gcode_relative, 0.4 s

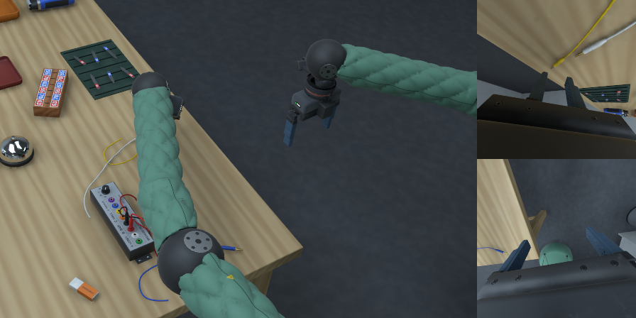R 835 -203 161, 0 0 -100, 0 -100 0, 110. L 1154 -20 52, 37 -47 -80, 78 62 0, 35. Camera 83 742 1214, 51 -50 -70, -60 -79 12

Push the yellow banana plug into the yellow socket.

T1 G91 G1 X0.1 Y0.4 Z0.0
T2 G91 G1 X1.7 Y-0.5 Z-4.2 A-0.5 B-0.5 C0.4 S35.1
